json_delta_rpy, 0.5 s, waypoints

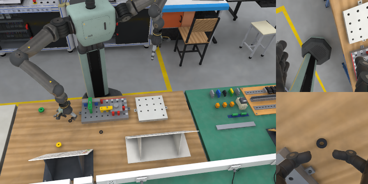R 464 -385 42, 0 0 -100, -71 -71 0, 36, tips 0 -28 129, 23 100 132, 0 26 130, -23 103 129. L 405 329 353, 0 0 -100, 72 -69 0, 126, tips 0 76 145, 23 -74 147, 0 -74 147, -23 -74 147. Base. Camera 1429 -395 1379, -55 33 -77, 47 88 4

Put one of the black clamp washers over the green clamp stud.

{"right": {"position": {"x": -0.2, "y": 1.6, "z": -39.2}, "rotation": {"roll": -0.5, "pitch": 0.0, "yaw": -0.3}, "thumb": {"thumb_x": 0.0, "thumb_y": 0.8, "thumb_z": -0.4}, "index": {"index_x": 0.0, "index_y": 3.6, "index_z": -3.6}, "middle": {"middle_x": 0.0, "middle_y": 0.2, "middle_z": 0.0}, "ring": {"ring_x": 0.0, "ring_y": -0.4, "ring_z": -0.5}}, "left": {"position": {"x": 0.1, "y": 0.0, "z": -0.1}, "thumb": {"thumb_x": 0.0, "thumb_y": 0.1, "thumb_z": 0.0}}, "base": {"forward": 0.0, "left": 0.1, "turn_left": 0.0}}
